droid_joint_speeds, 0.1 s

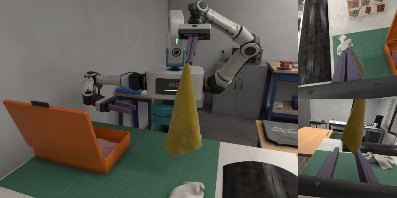R joints 89 99 -96 124 -5 51 -93, 362 -195 213, 24 97 -9, 97 -24 0, 44. L joints 147 25 -85 85 -74 97 54, 451 80 475, 66 -12 -74, -17 -99 0, 2. Torso joints 403. Base. Camera 1318 81 629, -92 -18 -34, -18 98 -1

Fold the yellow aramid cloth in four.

[0.00, 0.00, 0.00, 0.00, 0.00, 0.00, 0.00, 0.66, 0.09, -0.19, -0.15, -0.13, -0.09, 0.17, 0.40, 0.96, 0.000, 0.000, 0.000, 0.00]
